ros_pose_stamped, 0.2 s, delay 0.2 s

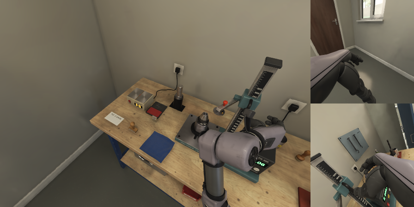R 442 -440 1339, 78 -50 -38, -54 -84 0, 50, tips 15 15 124, 23 79 125, 5 80 125, -11 40 65, -27 38 59. L 217 322 865, 52 24 -82, 32 -95 -8, 96, tips 15 12 123, 26 -105 124, 5 -106 125, -16 -106 122, -40 -102 103. Base. Head -16 45. Camera 239 -22 1714, 69 -19 -70, -27 -96 0
right_pose: {position: {x: 0.4418, y: -0.4399, z: 1.3389}, orientation: {x: 0.796, y: -0.235, z: 0.534, w: 0.159}}
right_gripper: {position: 0.0496}
right_thumb: {thumb_x: 0.0148, thumb_y: 0.0147, thumb_z: 0.1243}
right_index: {index_x: 0.0234, index_y: 0.0790, index_z: 0.1253}
right_middle: {middle_x: 0.0050, middle_y: 0.0796, middle_z: 0.1249}
right_ring: {ring_x: -0.0113, ring_y: 0.0404, ring_z: 0.0653}
right_little: {little_x: -0.0271, little_y: 0.0376, little_z: 0.0590}
left_pose: {position: {x: 0.2170, y: 0.3216, z: 0.8649}, orientation: {x: -0.943, y: -0.142, z: -0.289, w: 0.084}}
left_gripper: {position: 0.0960}
left_thumb: {thumb_x: 0.0150, thumb_y: 0.0120, thumb_z: 0.1231}
left_index: {index_x: 0.0259, index_y: -0.1054, index_z: 0.1244}
left_middle: {middle_x: 0.0050, middle_y: -0.1062, middle_z: 0.1253}
left_ring: {ring_x: -0.0161, ring_y: -0.1064, ring_z: 0.1217}
left_little: {little_x: -0.0397, little_y: -0.1020, little_z: 0.1032}
base: {forward: 0.0000, left: 0.0000, turn_left: 0.000}
head: {pan: -0.271, tilt: 0.780}

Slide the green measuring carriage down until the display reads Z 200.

right_pose: {position: {x: 0.4367, y: -0.4377, z: 1.3425}, orientation: {x: 0.796, y: -0.236, z: 0.534, w: 0.160}}
right_gripper: {position: 0.0572}
right_thumb: {thumb_x: 0.0148, thumb_y: 0.0113, thumb_z: 0.1242}
right_index: {index_x: 0.0237, index_y: 0.0819, index_z: 0.1252}
right_middle: {middle_x: 0.0050, middle_y: 0.0825, middle_z: 0.1250}
right_ring: {ring_x: -0.0115, ring_y: 0.0405, ring_z: 0.0655}
right_little: {little_x: -0.0273, little_y: 0.0374, little_z: 0.0597}
left_pose: {position: {x: 0.2172, y: 0.3214, z: 0.8652}, orientation: {x: -0.943, y: -0.142, z: -0.289, w: 0.083}}
base: {forward: -0.0001, left: -0.0001, turn_left: 0.000}
